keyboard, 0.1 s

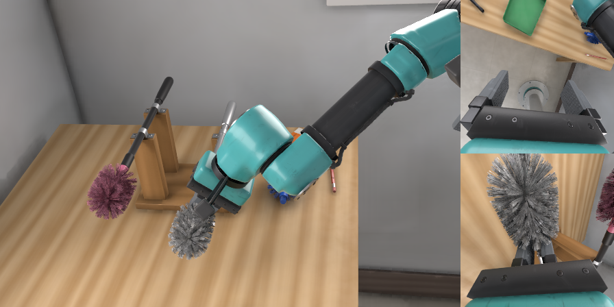R -118 658 755, -58 80 10, -79 -59 15, 15. L 259 431 559, -44 90 9, 6 -7 100, 94. Camera 1575, -6 59 81, 100 10 0

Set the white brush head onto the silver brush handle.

R> w1 x15
